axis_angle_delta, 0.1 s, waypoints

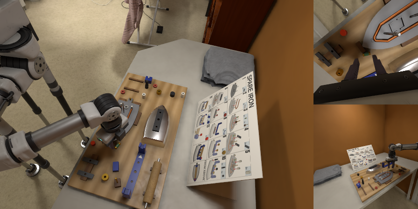R 597 -96 73, 1 0 -100, 34 94 0, 40. Base. Camera 786 -374 752, -10 59 -80, 96 27 7

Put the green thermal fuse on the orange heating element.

position: 0.3 0.1 -1.6; rotation: -0.04 -0.02 -1.00 0.6
base: 0.0 0.0 0.0
